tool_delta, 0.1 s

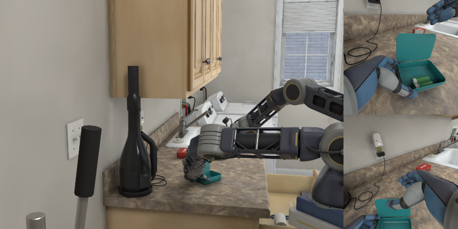R 142 421 1713, -77 57 -28, -34 0 94, 56, tips 13 5 104, 18 73 105, 3 74 105, -10 74 102. L 123 549 1628, 59 62 52, 73 -13 -67, 51, tips 11 5 104, 15 -79 107, 5 -37 53, -9 -36 47. Camera 776, 0 16 99, 100 0 0

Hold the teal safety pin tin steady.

R493495507498500501499t500500500i500500500m500500500r500500500 L497500501500500501485t496461499i500531499m500500500r500500500
